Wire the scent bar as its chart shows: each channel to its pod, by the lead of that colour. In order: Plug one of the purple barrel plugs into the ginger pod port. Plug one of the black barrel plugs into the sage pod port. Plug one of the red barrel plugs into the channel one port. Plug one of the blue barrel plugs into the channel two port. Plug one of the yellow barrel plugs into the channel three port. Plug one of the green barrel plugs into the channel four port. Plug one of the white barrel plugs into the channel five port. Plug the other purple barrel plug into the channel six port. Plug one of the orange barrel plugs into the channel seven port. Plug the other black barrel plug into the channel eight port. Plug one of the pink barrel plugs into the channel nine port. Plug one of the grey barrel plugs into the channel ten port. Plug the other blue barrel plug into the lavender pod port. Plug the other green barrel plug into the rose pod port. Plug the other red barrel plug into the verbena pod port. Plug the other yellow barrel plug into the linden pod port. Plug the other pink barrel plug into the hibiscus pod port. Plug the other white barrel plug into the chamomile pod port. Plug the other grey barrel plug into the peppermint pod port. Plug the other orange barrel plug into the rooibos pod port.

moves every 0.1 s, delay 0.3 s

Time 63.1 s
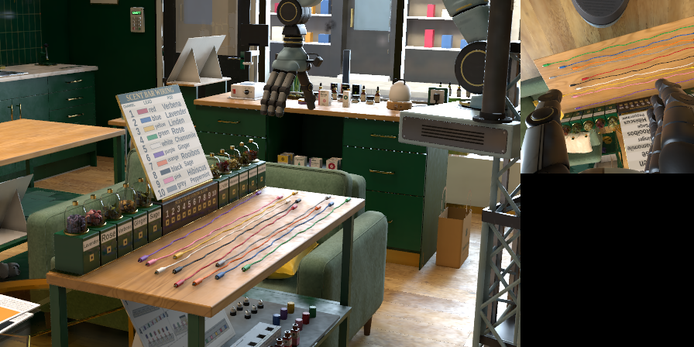C512 R526581847500600500434500425152t500408676i530590678m500590678r470590678e601432808

hold
Ri500503499r500503499
Ri500513494r500513494
Ri500520490r500520490
Ri500527483r500527483
Ri500521485r500521485
Ri500514489r500514489
Ri500507494r500507494
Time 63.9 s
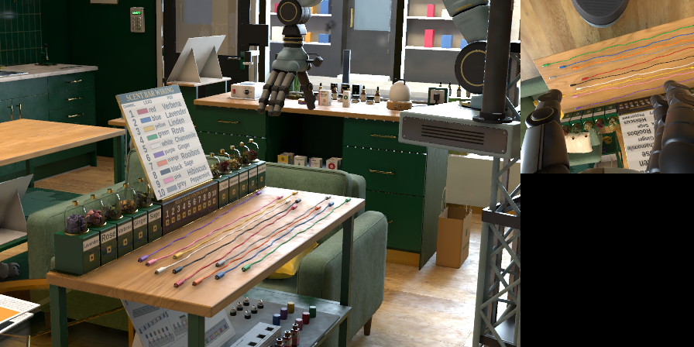C512 R526581847500600500434500425152t500407676i530610668m500590678r470610668e601432808

hold
hold
R500501500t500504500m500497500
R500504500t500507500m500493500
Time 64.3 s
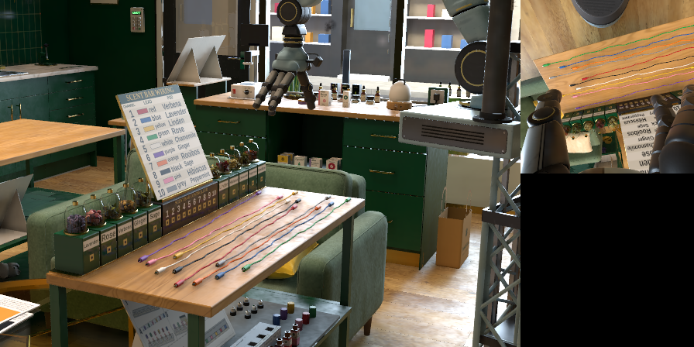C512 R526581847500600500434500425152t500407676i530624657m500590678r470624657e601432808

R500504500t500510500m500490500
Rt500510499m500490499
Rt500509499m500490499
R501500500t500508500m500490500
Rt500507500m500490500
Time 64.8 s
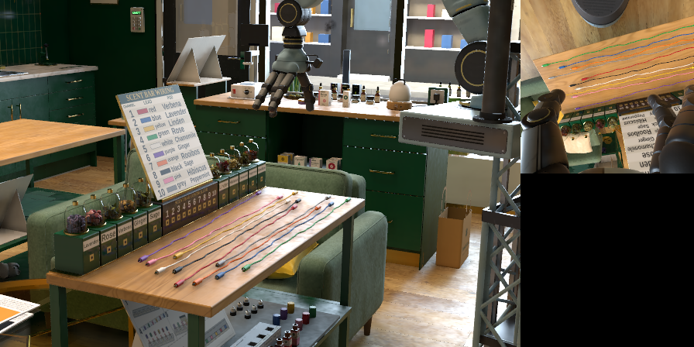C512 R525582847500600500434500425141t500416676i530625657m500581679r470625657e600432808

Rt500506500m500489500
Rt500507500m500489500
Rt500507500m500489500
Rt500508499m500489500 B503500500
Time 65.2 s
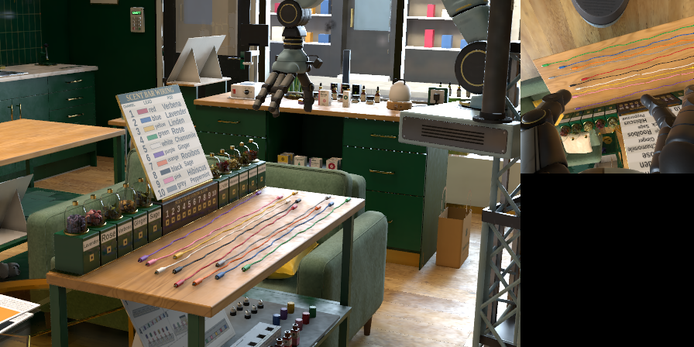C512 R526582847500600500434500425119t500426676i530625657m500568678r470625657e600432808

Rt500509500m500489500 B513500500
Rt500509500m500489498 B529500500
Rt500509500m500489492 B544500500
Rt500509500m500489487 B553500500
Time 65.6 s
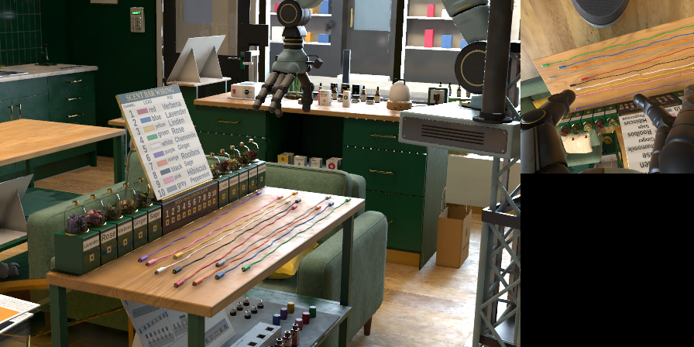C512 R525582847500600500434500425097t500434676i530625657m500554678r470625657e599432810

Rt500509500m500490485 B554500500
Rt500509499m500490490 B547500500
Rt500510495m500490495 B535500500
Rt500511490m500490499 B518500500
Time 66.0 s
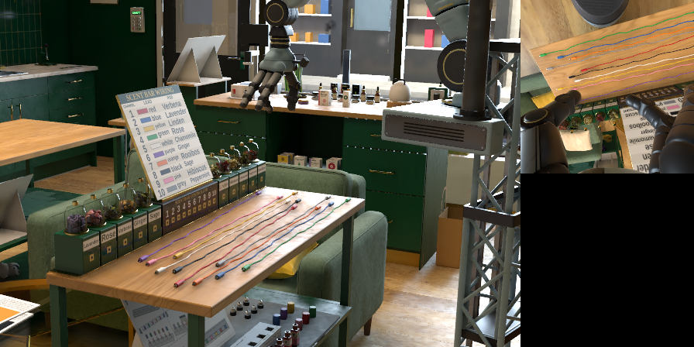C512 R512582859500600500434500425072t500444676i530625657m500539667r470625657e585432822

Rt500511486m500490500
Rt500510486m500495500
Rt500509491m500495500
Rt500508496m500496500
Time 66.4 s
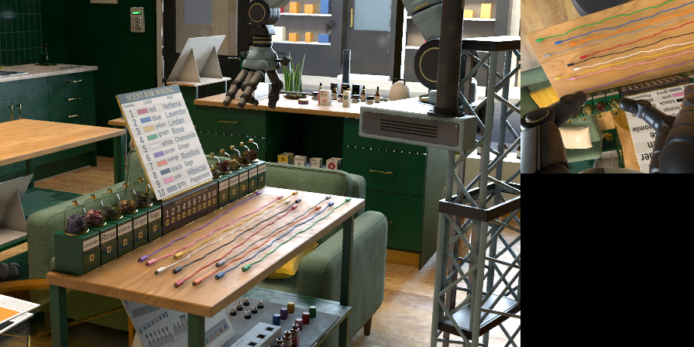C512 R503582867501600500434500425046t500457669i530625657m500526660r470625657e578433829

Rt500506500
Rt500506501
Rt500506501
Rt500506500
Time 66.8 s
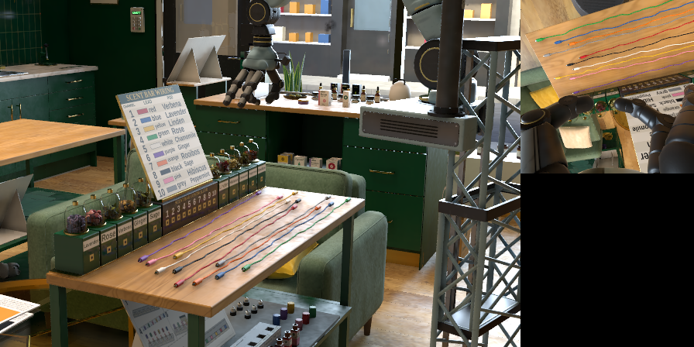C512 R503582867500600500434500425028t500469657i530625657m500520660r470625657e578432829

Rt500505500
Rt500501499m500498499
R498502496t500503498i500496503m500493497r500496503
R493506487500500499500t500502500i500501500m500501500r500501500
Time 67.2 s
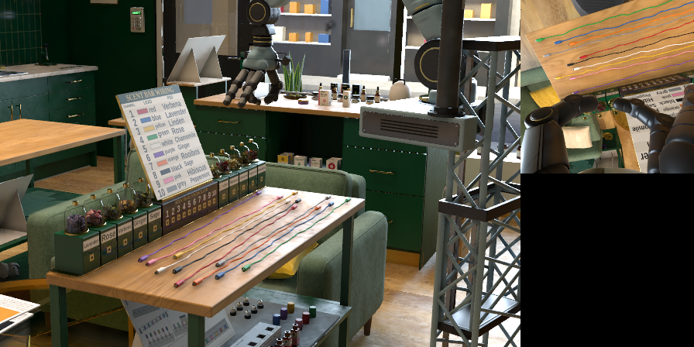C512 R503582867500600500434500425022t500474658i530625657m500519660r470625657e578432829

R487512476500500498500t500502500i500501499m500502501r500501499
R480517467500499497500
R477520461500499496500
R475522456500499495500
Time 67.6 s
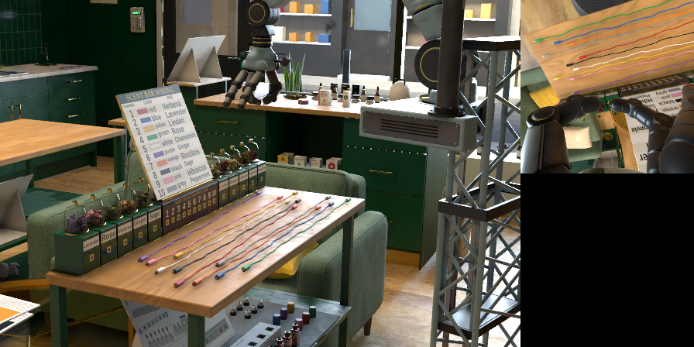C512 R502583864501600500434501425016t500478658i530623658m500517659r470623658e575434828

R474523454500498494500
R473524453500498494500
R473524453500499494500
R473524453500499495500
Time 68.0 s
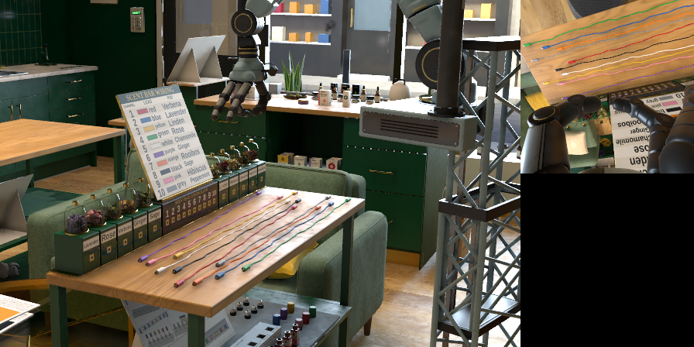C512 R493592848507600500435505425017t500478658i530624657m500518660r470624657e562439824

R473524453499499495500
R473524454499498495500
R474525454500499495500
R474527454500499495500e464531477
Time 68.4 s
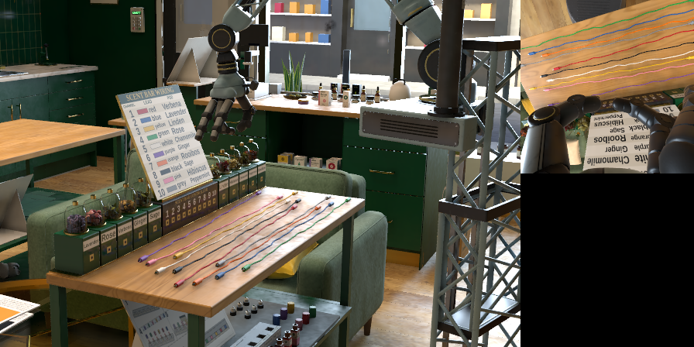C512 R482601829516599500437510423017t500478658i530624657m500519660r470624657e547449818

R475529455500499495500
R475531457500498494500
R476533459500498494500
R477535459499499495500
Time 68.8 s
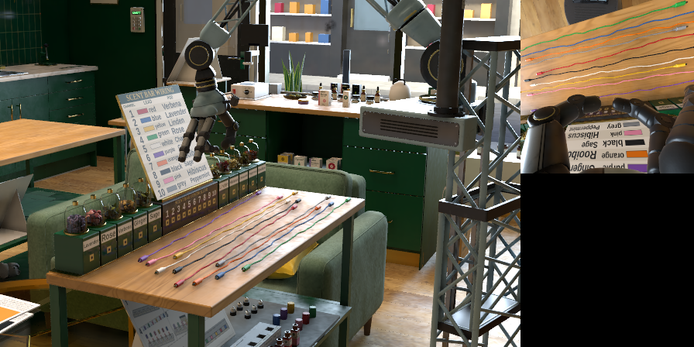C512 R471612810524597500439515422017t500478658i530624657m500519660r470624657e532461810

R478537460499499495500
R479538463500499495500
R480538466500499496500
R483535470500499497500
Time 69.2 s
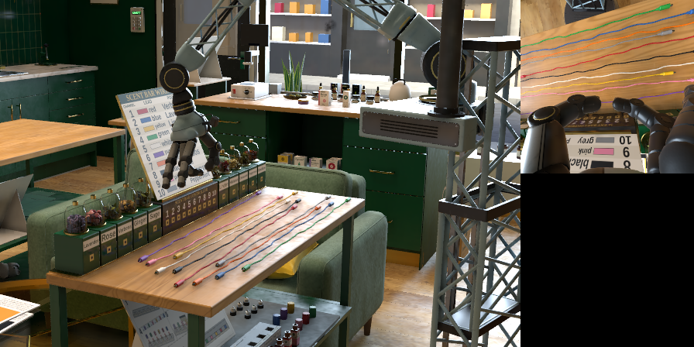C512 R462625794532595501442520421017t500478658i530624657m500519660r470624657e519479802

R487529476
R490522483500499499500
R493515488
hold
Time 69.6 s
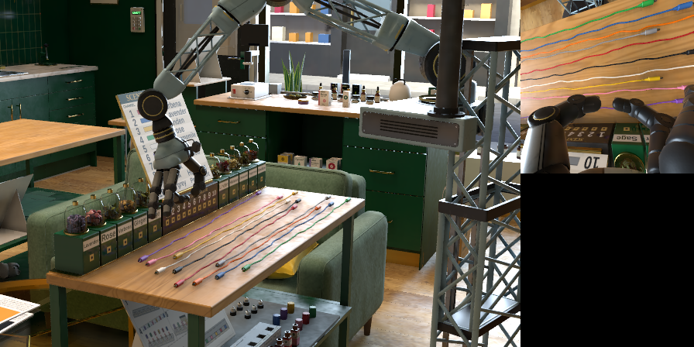C512 R455640780538592502445524420017t500478658i530624657m500519660r470624657e510497794

hold
hold
hold
R495510502
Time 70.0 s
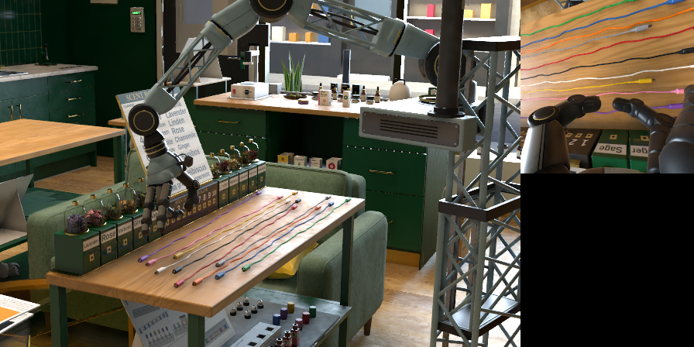C512 R452645776539592502445525420017t500478658i530624657m500519660r470624657e508501792

R492520504
R492529506499501500500
R494530504
R497526503
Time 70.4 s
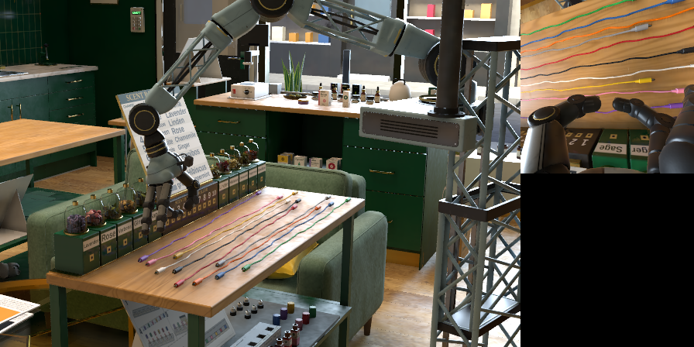C512 R451647777539592502445525420017t500478658i530624657m500519660r470624657e507505792

R498519501
R499510500
R501503500
R503500499500500501500
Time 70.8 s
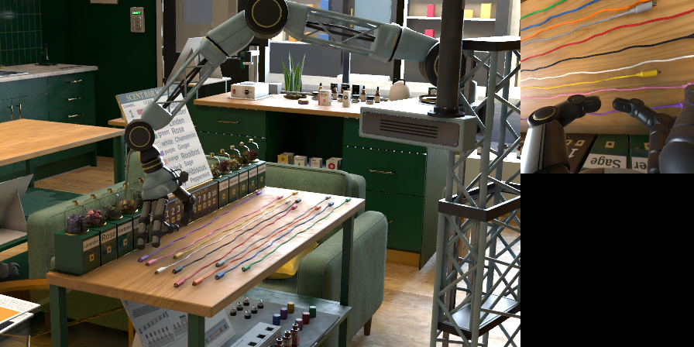C512 R449658778539592501445524420017t500478658i530624657m500519660r470624657e504515793

R505500498
R507500497
R510499496
R512499495
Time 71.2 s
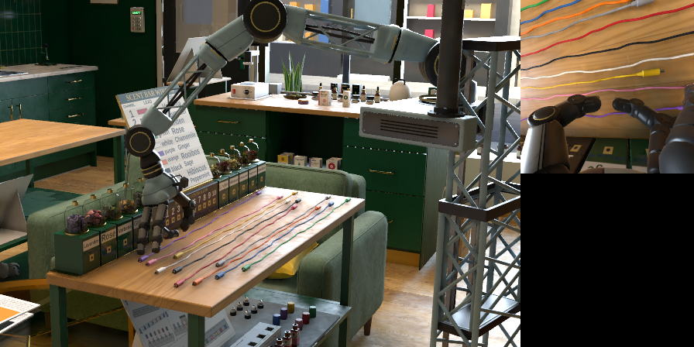C512 R449660778538592501444524420017t500478658i530624657m500519660r470624657e504514793

R513499494
R515500493
R517500492
R518499492
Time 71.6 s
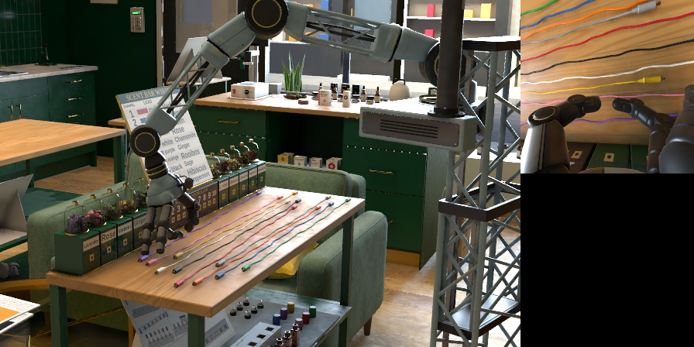C512 R453660776538592501444524420017t500478658i530624657m500519660r470624657e505511792

R517499492
R512498495
R505496498
R500489500
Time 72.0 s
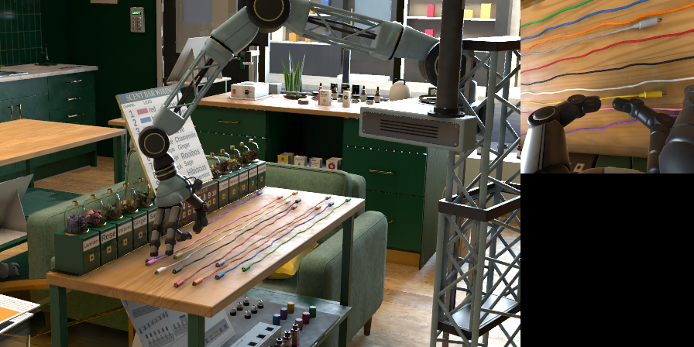C512 R459660773538593501444523420017t500478658i530624657m500519660r470624657e506507791

R500484500
R501487500
R501495500
hold
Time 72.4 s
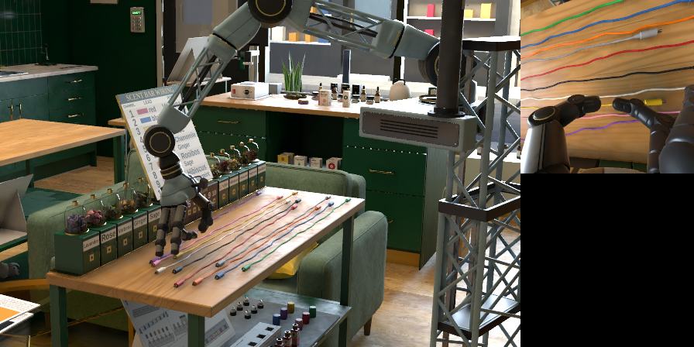C512 R462657772538592501444523420017t500478658i530624657m500519660r470624657e507503791

hold
hold
R497493496500494502500
R493488493500489504500
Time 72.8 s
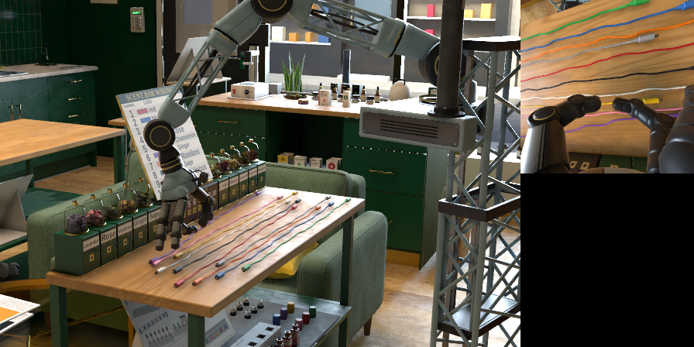C512 R462655772538592501444524420017t500478658i530624657m500519660r470624657e508502791

R492486490500484505500
R494490492500482506500e506485483
R494491493500481506500e506485484
R495492493500481506500
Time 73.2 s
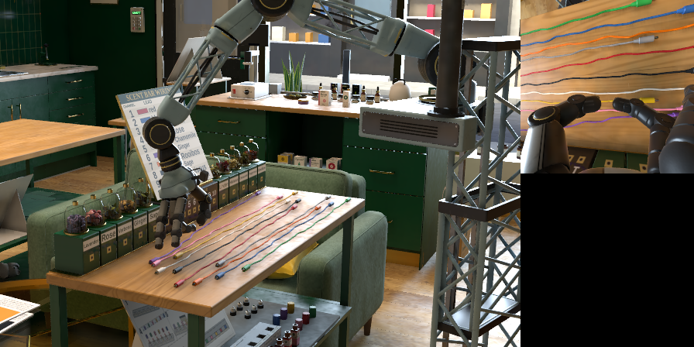C512 R460652770535594504452522415017t500478658i530624657m500519660r470624657e509499788

R495493493499481506500
R494494493498481506500
R493494493498482506500
R494495492498482506500
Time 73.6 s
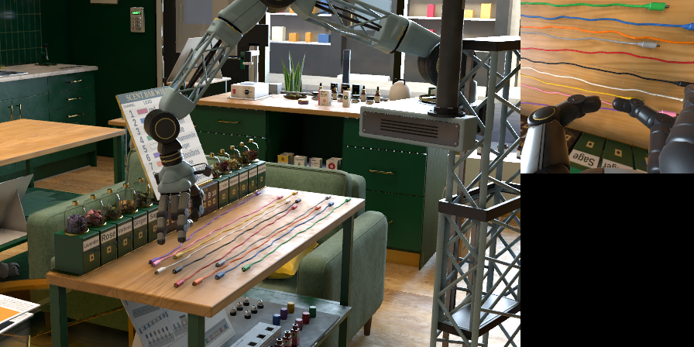C512 R458649767525596511474518405017t500478658i530624657m500519660r470624657e511493784

R493495492497481506500
R494496493497481506500
R493497494497481505500
R493498493496481505500
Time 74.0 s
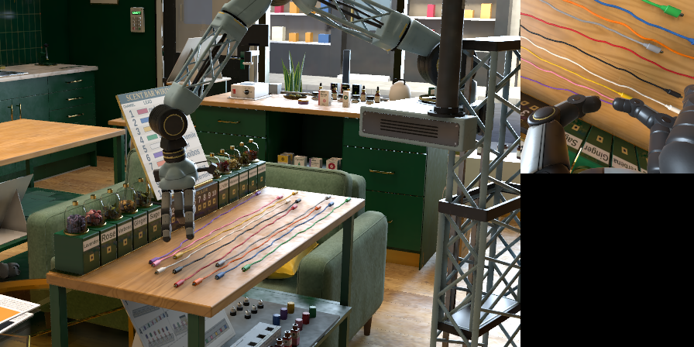C512 R455647765515598513495514401017t500478658i530624657m500519660r470624657e513490783

R492498492495482505500
R492499493495482505500
R493500493495481504500
R493501493495481503500
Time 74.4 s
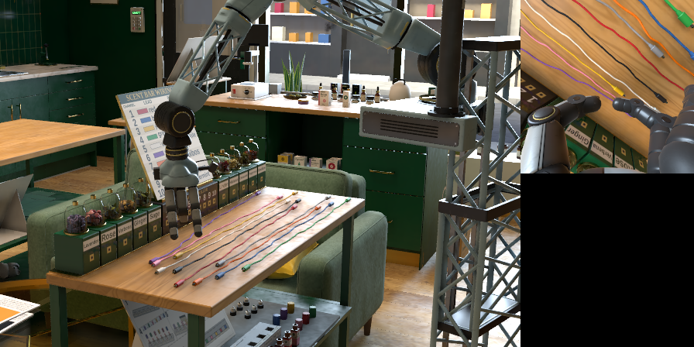C512 R452646761505599512521510403017t500478658i530624657m500519660r470624657e514487784

R492501494495482503500
R492501494494482503500
R492501494494481503500
R492502493494481502500
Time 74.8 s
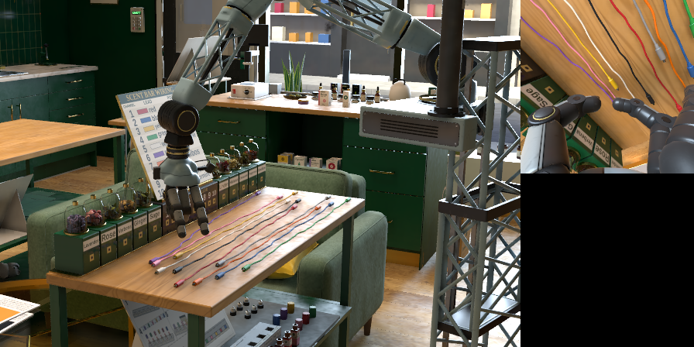C512 R448646758497600504548505412017t500478658i530624657m500519660r470624657e514487792

R492503494494481502500
R493505494493482501500
R493505494493482501500
R493506494493482500500
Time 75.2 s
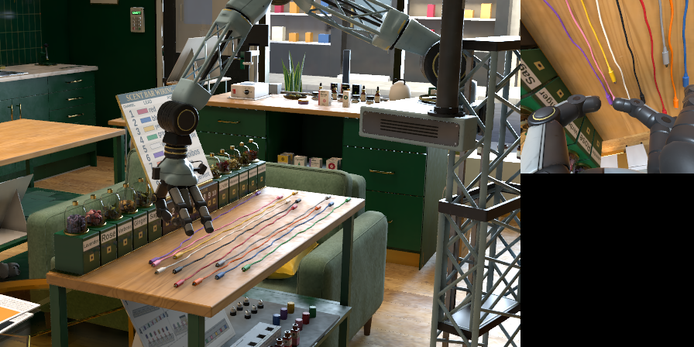C512 R445647755494600495569501428017t500478658i530624657m500519660r470624657e512491801

R490506492494481500500
R490508491494482500500
R488510490495488500500
R489511491497494500500
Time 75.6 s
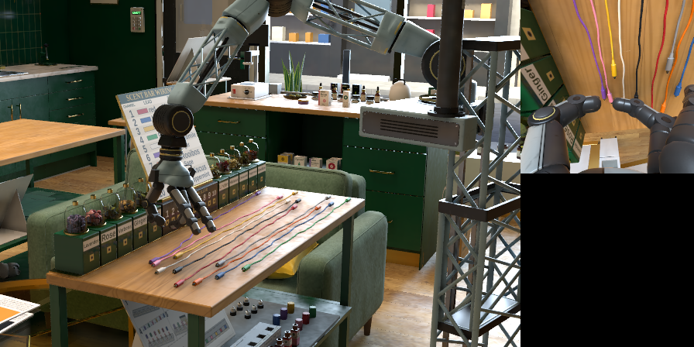C512 R442648752495599486584496445017t500478658i530624657m500519660r470624657e511497810

R493508493
hold
hold
hold
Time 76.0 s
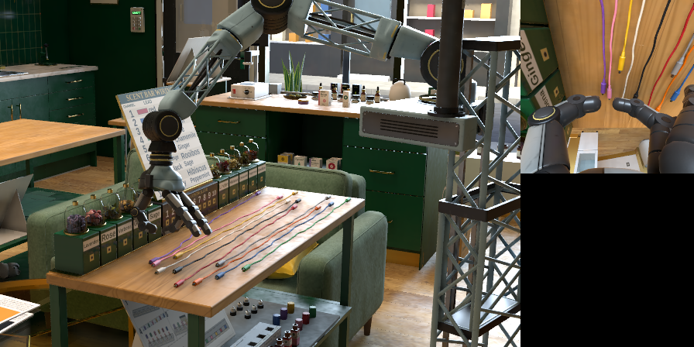C512 R438652749499598480592493462017t500478658i530624657m500519660r470624657e508508816

hold
R499511497500501500500t500503500m500498500
R498522496500503500500t500504498i500498502m500494497r500498502
R499531495500504500500t500501500i500501500m500499500r500501500
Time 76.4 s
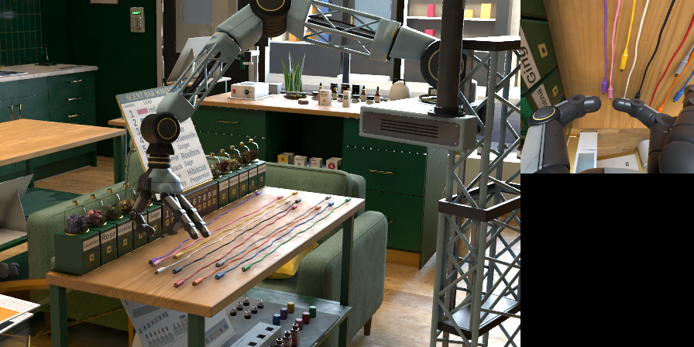C512 R437653748499598480592493462017t500478658i530624657m500519660r470624657e508510815

R498529497500504501500t500501499i500500501m500497499r500500501
R500524498t500506498i500495504m500491496r500495504
R499517500t500499501i500499500m500500501r500499500
R495509503t500500501i500503497m500503502r500503497
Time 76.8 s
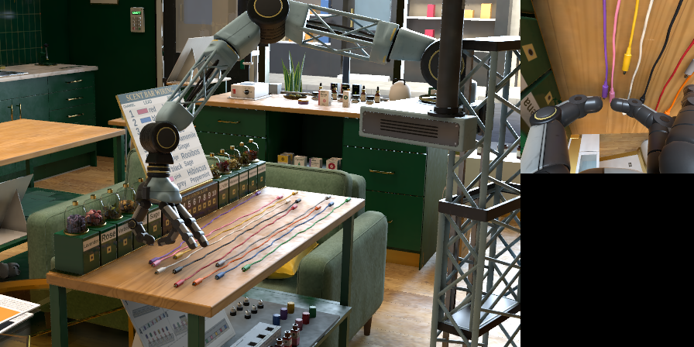C512 R436662746499598480591493459012t500481657i530625657m500515659r470625657e505517812

R491502505i500506494r500506494
R493499504i500503497m500503501r500503497
Ri500503497r500503497
R502500499i500503497r500503497
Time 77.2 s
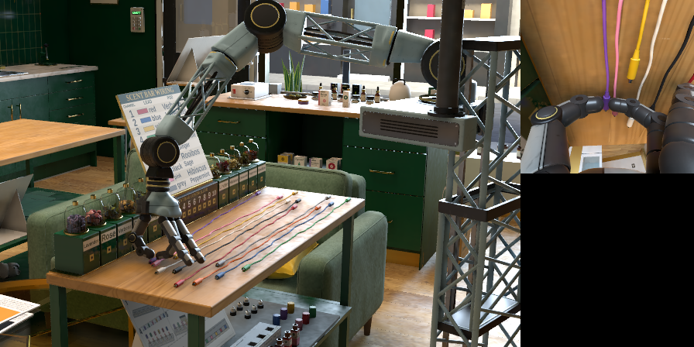C512 R435668746497598480590493458009t500482657i530620661m500514659r470620661e504521812

R505500498i500503497r500503497
R504501498
R502503499i500503497r500503497
R500506500
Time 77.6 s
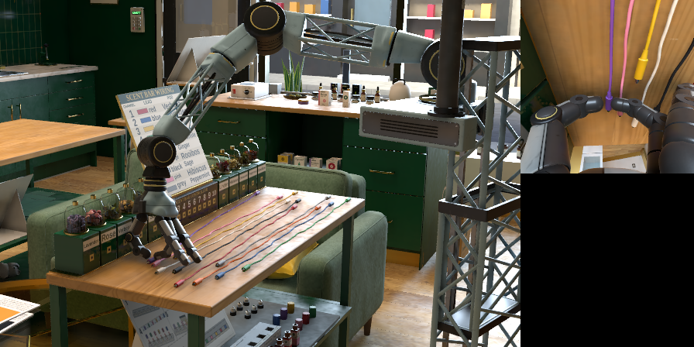C512 R434668747497598480590493458011t500482658i530618663m500516660r470618663e504521812

R500506500i500505496r500505496
R500505500i500507495r500506495
Ri500507494m500502502
Ri500506494m500502503r500505496
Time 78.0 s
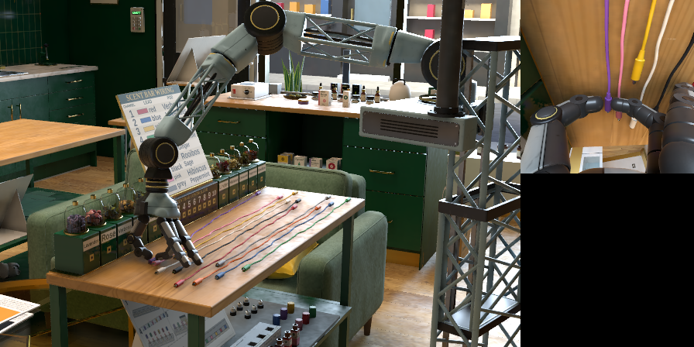C512 R435669746497598480590494458011t500482658i530616665m500515659r470615665e504522811

R501503500i500504496m500503503r500505496
Rt500499501r500505496
Rm500504504r500503497
Rt500503501m500499503
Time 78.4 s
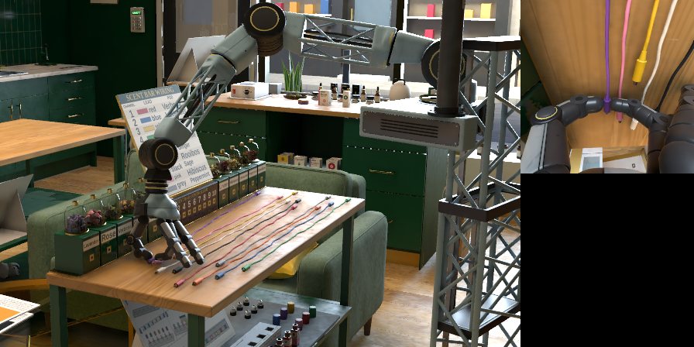C512 R435669747497598479590493458009t500482657i530623659m500514658r470619662e504522811

Rt500505501m500497502
Rm500497501
Rt500502499i500499501m500497499
Ri500497503m500496498r500497503
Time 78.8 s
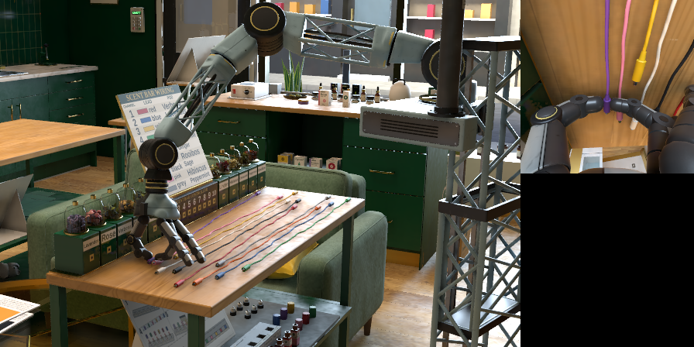C512 R435669747497598479590493458008t500482658i530625657m500514659r470624658e504522812

Rt500501498i500496504r500495504
Ri500495505m500497499r500495504
Ri500495504
Ri500498502r500498502
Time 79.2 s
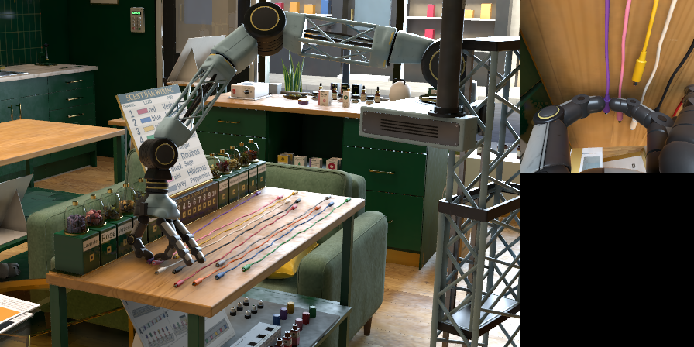C512 R435669747497598479590494458005t500484658i530624657m500512659r470624657e504522811

hold
R500501500i500499500r500498502
R500498500i500501499r500499500
R500494500i500501499r500501499
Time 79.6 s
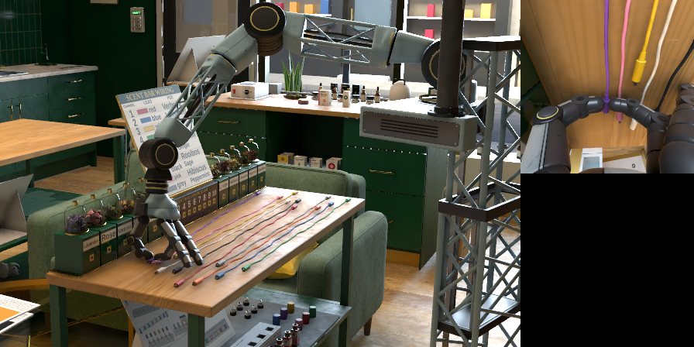C512 R435669747497598479590493458005t500484657i530619662m500512658r470619662e504522811

R501490500t500503499i500499501m500497499r500500499
R501486500i500497502m500496498r500499501
R500483500t500504499i500497502m500495498r500497502
R500482500i500497502m500494497r500497502
